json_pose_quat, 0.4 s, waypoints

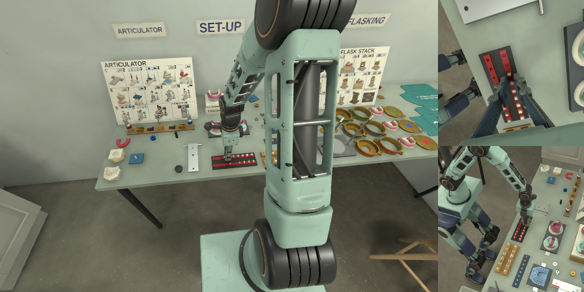R 441 39 31, 0 0 -100, 100 0 0, 16. Base. Camera -5 127 674, 61 -7 -79, -11 -99 0
{"arm": {"position": [0.441, 0.039, 0.031], "rotation": [0.001, -0.708, -0.706, -0.001], "gripper": 0.016}, "base": [0.000, 0.000, 0.000]}

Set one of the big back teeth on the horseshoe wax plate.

{"arm": {"position": [0.441, 0.039, 0.030], "rotation": [0.001, -0.708, -0.706, -0.002], "gripper": 0.010}}
